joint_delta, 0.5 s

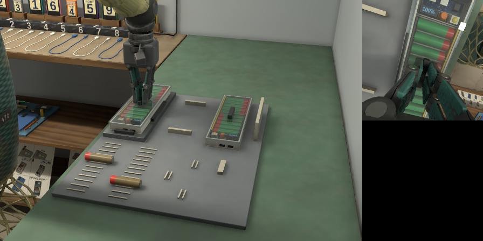R joints 132 9 67 114 -54 -64 -2, 512 170 70, 0 0 -100, -100 0 0, 11. Torso joints 457. Camera 879 -876 541, -22 87 -44, 97 25 1

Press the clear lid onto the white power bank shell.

R500500499500500501500521
